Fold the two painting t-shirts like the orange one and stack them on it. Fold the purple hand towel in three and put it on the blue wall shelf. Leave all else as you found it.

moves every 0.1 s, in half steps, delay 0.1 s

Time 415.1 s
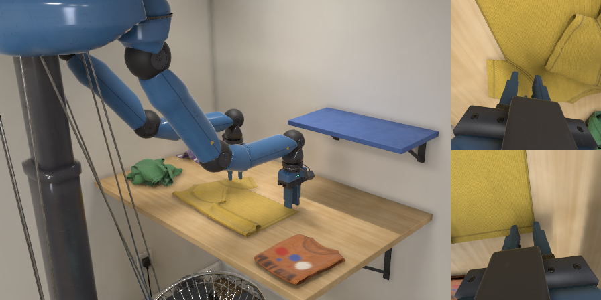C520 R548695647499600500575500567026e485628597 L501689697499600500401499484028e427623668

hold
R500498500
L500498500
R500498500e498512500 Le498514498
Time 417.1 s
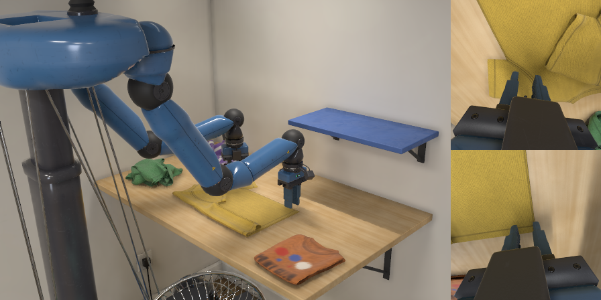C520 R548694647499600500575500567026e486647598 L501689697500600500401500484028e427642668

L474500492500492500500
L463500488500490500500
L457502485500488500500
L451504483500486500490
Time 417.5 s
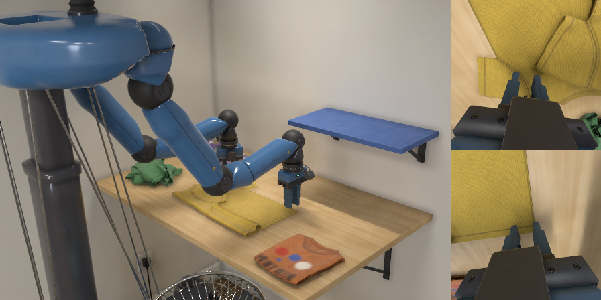C520 R548694647499600500575500567026e486647598 L495689695500600500403500477025e423646667

L447504483500484500484
L443506483500482500500
L441508480500482500493
L441508480500482502500
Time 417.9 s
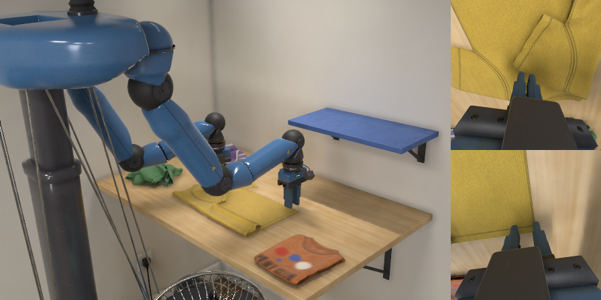C520 R548695647499600500575500567026e486647598 L481691690501600500407501464000e409653662

L443508481500482500500
L443512481500484500500
L445516481500486502500
L453518483500488502500
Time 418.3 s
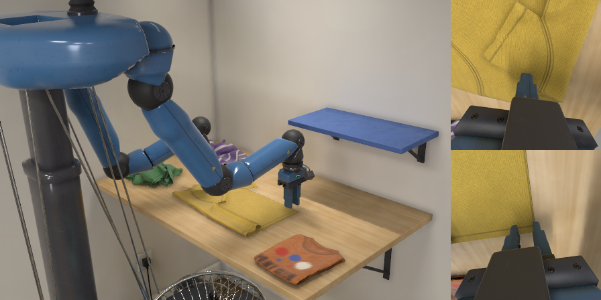C520 R548694647499600500575500567026e486647598 L469693686500600500412501452000e397657657

L463522486500490500500
L477526491500492500500
L488526493
L494516496
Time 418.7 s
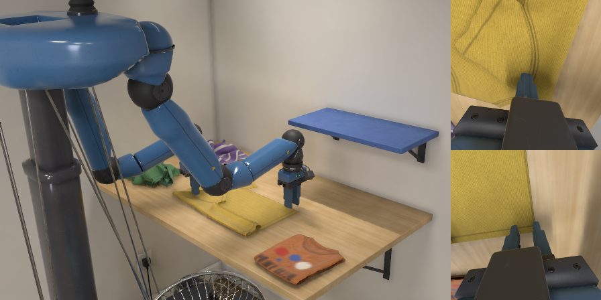C520 R548694647499600500575500567026e486647598 L463698684500600501415501447000e391659655

L492504498500498500500
L490500497
L488500497500496500500
L486500495500496500500
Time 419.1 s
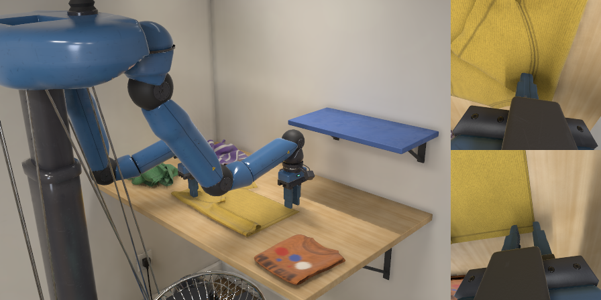C520 R548694647499600500575500567026e486647598 L462699683500600501416501446000e389659654

L484502495500496500500
L484502495500494500500
L484500497
L486500497500496500500
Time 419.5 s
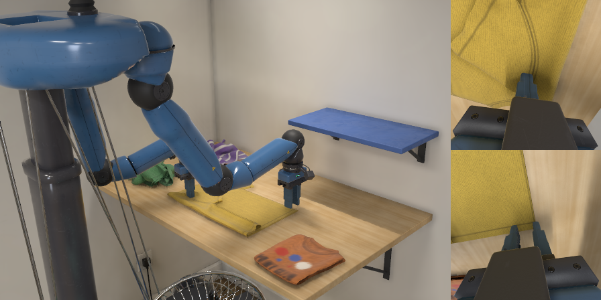C520 R548694647499600500575500567026e486647598 L458699682501600501418501443000e386660653

L488500495500496500500
L488500497500496502500
L490500497
hold
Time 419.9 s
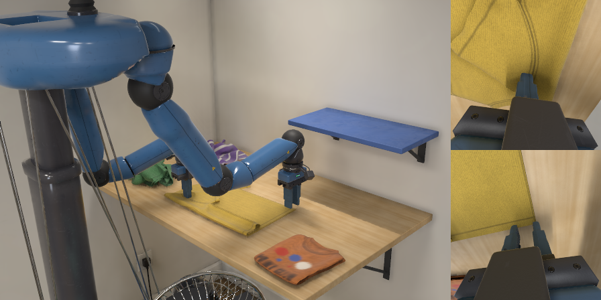C520 R548694647499600500575500567026e486647598 L456699682500600501420500441000e384660652

hold
hold
R489496509500504500497
R479492521500506500500
R470490526500508500500
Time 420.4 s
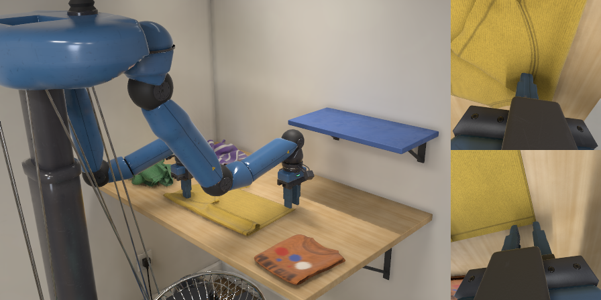C520 R546694648499600500576500565026e485647598 L455699682500600501420500441000e384660652

R466490530500510500492
R462492536500512500500
R458492540500512500495
R453492541500512500500
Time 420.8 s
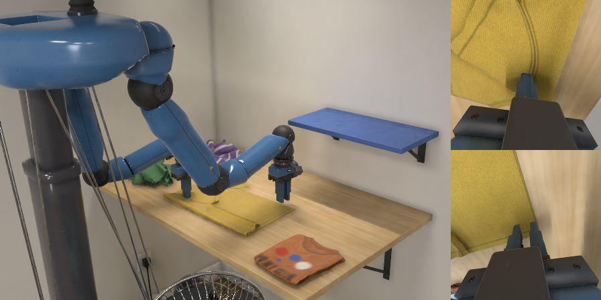C520 R540692654500600500580500560018e482647600 L455699682500600501420500441000e384660652

R451494545500514500497
R449494547500514500500
R447496547500514500500
R445498549500516500500
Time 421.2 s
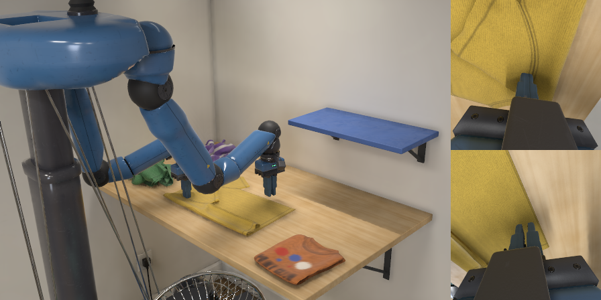C520 R529691664500600500586500551009e478647604 L455699682500600501420500441000e384660652

R445500549500516500500
R441502551500518502500
R437504554500518502491
R437506554502518500500
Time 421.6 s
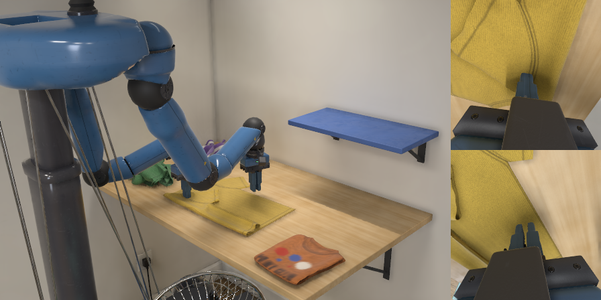C520 R515691676500600499592500538009e473646610 L455699682500600501420500441000e384660652

R441510549502518500500
R449512541500518500500
R460514534500516500500
R472516524502512500500
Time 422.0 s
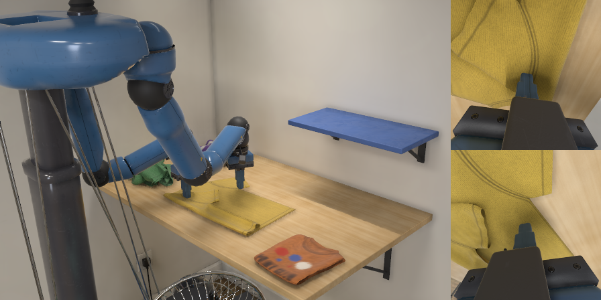C520 R502694686500600500597500525000e469644615 L455699682500600501420500441000e384660652

R483520515500510500500
R489526509
R496528506
R498518502
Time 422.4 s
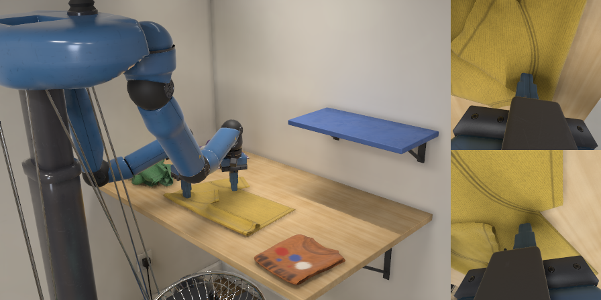C520 R499699690500600499598500520000e468644616 L455699682500600501420500441000e384660652

hold
R500504500
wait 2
L498502500
L496500500
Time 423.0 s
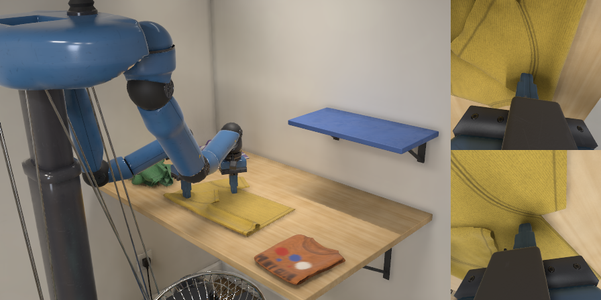C520 R499700690500600500598500520000e468644616 L455699682500600501420500441000e384660652

L492500500
L490502497
L490500497
L490500497
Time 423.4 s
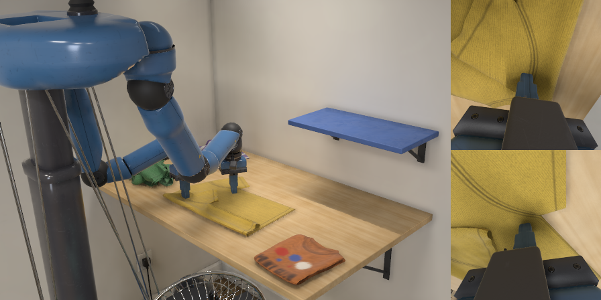C520 R499700690500600500598500520000e468644616 L454699681500600501420500441000e382660651

L492500500
L492500500
L492500500
L494500500
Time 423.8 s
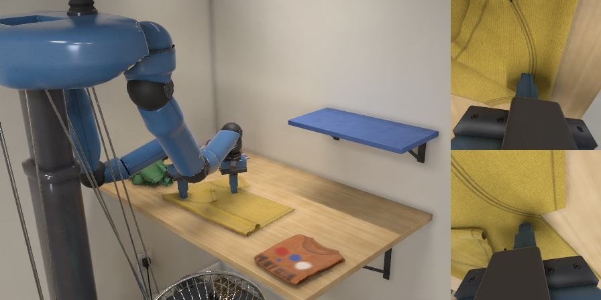C520 R499700690500600500598500520000e468644616 L452699681500600501420500441000e380660650

hold
hold
hold
L498502498
L494502498
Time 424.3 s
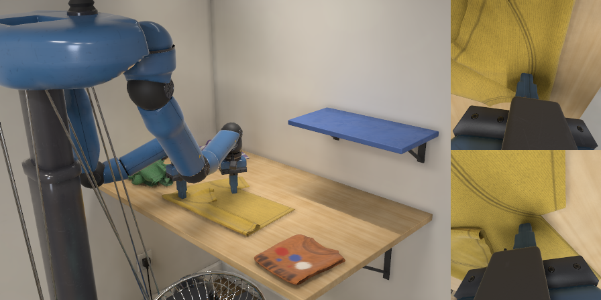C520 R499700690500600500598500520000e468644616 L451699680500600501420500441000e380660650

L492500498
L492500498
L492500496
L490500495
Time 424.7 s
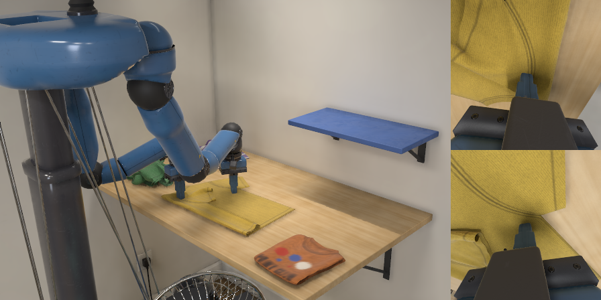C520 R499700690500600500598500520000e468644616 L449699680500600501420500441000e378660650

L490500495
L492502498
L494502498
L494498498500500498500
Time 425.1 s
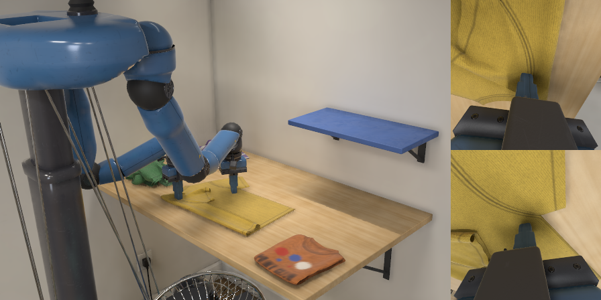C520 R499700690500600500598500520000e468644616 L448699679500600501420500441000e376660649

L496492500502500494500
L502482504509500491510
L511474517511506489500
L524470532513510489515
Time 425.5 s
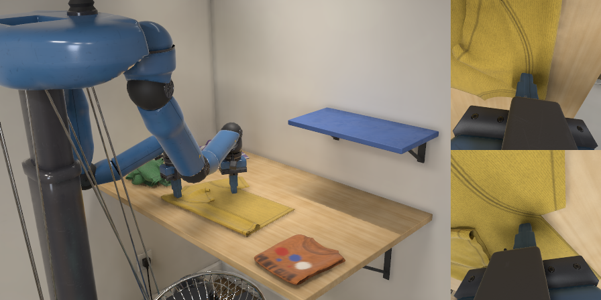C520 R499700690500600500598500520000e468644616 L448695680506600506419509442000e374660648

L533472544511510489500
L535478548509510491500
L522488531
L507496510
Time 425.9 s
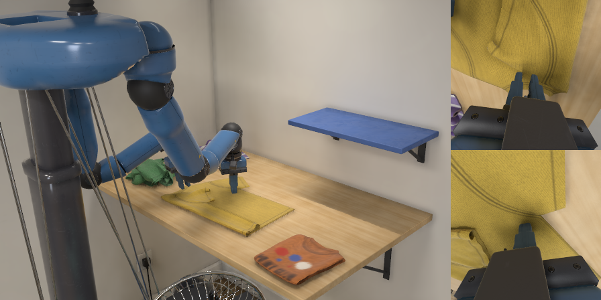C520 R499700690500600500598500520000e468644616 L454691689513599511416517449015e379660650

L502500500502500500500
L500500500
hold
hold
hold
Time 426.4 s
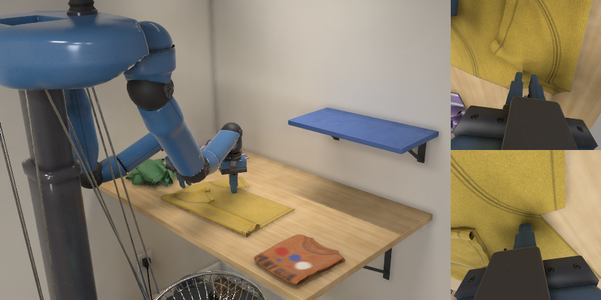C520 R499700690500600500598500520000e468644616 L454691689513598512416517449015e379660650

R500498498 L504498502
R500492498500498500510 L510498507498502502503
R502486496500496500506 L511496511498504504500
R506482494 L513496513498504504500
R508480492500498500500 L515496513498504504500
